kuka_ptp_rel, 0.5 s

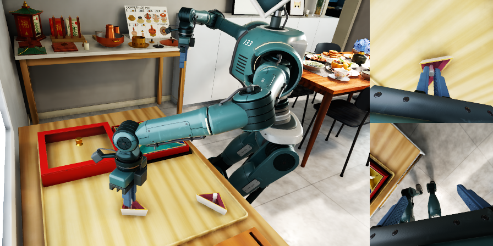R joints 101 51 -85 121 -77 98 -109, 373 -185 236, 0 0 -100, 0 -100 0, 110. L joints 97 76 -118 78 -84 70 -15, 424 542 48, 0 0 -100, -27 -96 0, 12. Torso joints 362. Base. Camera 255 1090 617, 6 -87 -49, -99 -11 8

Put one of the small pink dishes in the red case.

R: PTP_REL {A1 0.00, A2 0.13, A3 0.02, A4 0.10, A5 0.00, A6 -0.02, A7 -0.03}
L: PTP_REL {A1 3.54, A2 1.73, A3 1.89, A4 3.98, A5 -1.86, A6 5.02, A7 2.17}
L: GRIP(0.0)
